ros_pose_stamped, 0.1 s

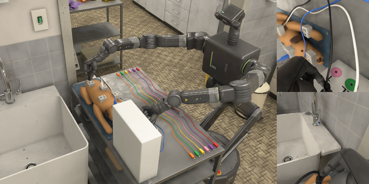R 745 -422 143, 38 40 -84, 70 -71 -2, 1, tips 15 35 124, 16 57 126, 7 45 63, -10 43 56, -22 42 51. L 723 76 119, 85 15 -51, 9 90 42, 1, tips 16 -36 124, 16 -58 125, 7 -45 63, -10 -43 56, -22 -42 51. Base. Camera 1389 915 1141, -48 -64 -60, -81 58 4
right_pose: {position: {x: 0.7452, y: -0.4222, z: 0.1429}, orientation: {x: -0.887, y: -0.362, z: -0.261, w: 0.116}}
right_gripper: {position: 0.0010}
right_thumb: {thumb_x: 0.0149, thumb_y: 0.0352, thumb_z: 0.1241}
right_index: {index_x: 0.0159, index_y: 0.0573, index_z: 0.1255}
right_middle: {middle_x: 0.0066, middle_y: 0.0452, middle_z: 0.0630}
right_ring: {ring_x: -0.0100, ring_y: 0.0432, ring_z: 0.0557}
right_little: {little_x: -0.0218, little_y: 0.0419, little_z: 0.0511}
left_pose: {position: {x: 0.7227, y: 0.0764, z: 0.1193}, orientation: {x: 0.142, y: 0.856, z: 0.168, w: 0.468}}
left_gripper: {position: 0.0006}
left_thumb: {thumb_x: 0.0165, thumb_y: -0.0359, thumb_z: 0.1236}
left_index: {index_x: 0.0162, index_y: -0.0582, index_z: 0.1249}
left_middle: {middle_x: 0.0067, middle_y: -0.0449, middle_z: 0.0628}
left_ring: {ring_x: -0.0099, ring_y: -0.0430, ring_z: 0.0561}
left_little: {little_x: -0.0219, little_y: -0.0419, little_z: 0.0506}
base: {forward: 0.0000, left: 0.0000, turn_left: 0.000}

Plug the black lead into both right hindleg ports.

right_pose: {position: {x: 0.7495, y: -0.4175, z: 0.1376}, orientation: {x: -0.887, y: -0.361, z: -0.262, w: 0.119}}
right_gripper: {position: 0.0000}
right_thumb: {thumb_x: 0.0196, thumb_y: 0.0677, thumb_z: 0.1085}
right_index: {index_x: 0.0228, index_y: 0.0259, index_z: 0.1087}
right_middle: {middle_x: 0.0065, middle_y: 0.0446, middle_z: 0.0632}
right_ring: {ring_x: -0.0104, ring_y: 0.0427, ring_z: 0.0559}
right_little: {little_x: -0.0209, little_y: 0.0415, little_z: 0.0512}
left_pose: {position: {x: 0.7291, y: 0.0761, z: 0.1191}, orientation: {x: 0.142, y: 0.858, z: 0.171, w: 0.463}}
left_gripper: {position: 0.0000}
left_thumb: {thumb_x: 0.0202, thumb_y: -0.0661, thumb_z: 0.1094}
left_index: {index_x: 0.0218, index_y: -0.0287, index_z: 0.1091}
left_middle: {middle_x: 0.0066, middle_y: -0.0449, middle_z: 0.0626}
left_ring: {ring_x: -0.0100, ring_y: -0.0428, ring_z: 0.0560}
left_little: {little_x: -0.0215, little_y: -0.0419, little_z: 0.0505}
